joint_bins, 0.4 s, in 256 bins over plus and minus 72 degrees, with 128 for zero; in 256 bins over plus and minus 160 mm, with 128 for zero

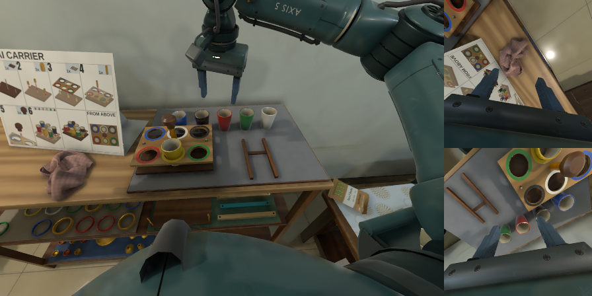R joints 106 29 -85 91 -84 98 -87, 495 -110 999, 15 0 -99, 50 87 8, 70. L joints 103 66 -72 96 -82 111 -119, 444 367 1036, 12 -6 -99, -48 87 -11, 70. Torso joints 282. Base. Head -14 46. Camera 107 -20 1211, 67 -17 -72, -25 -97 0

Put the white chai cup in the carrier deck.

124 142 130 107 137 135 118 162 128 128 128 128 128 128 128 163 128 128 128 128 128 128
